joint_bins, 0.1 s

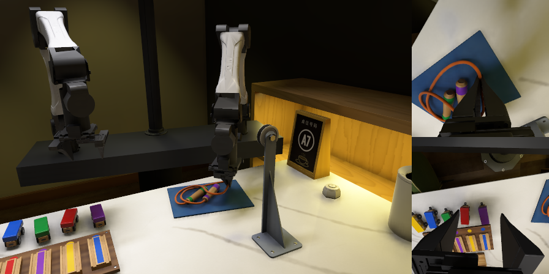R joints 17 2 117 62 90 22, 273 -215 913, -2 0 -100, 8 100 0, 75. L joints 26 23 127 29 89 -4, 295 183 778, 3 -3 -100, 50 87 -1, 4. Camera 1109 -90 1224, -92 23 -32, 25 97 -2

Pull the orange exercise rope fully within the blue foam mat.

128 128 128 128 128 128 255 126 132 122 128 127 117 0
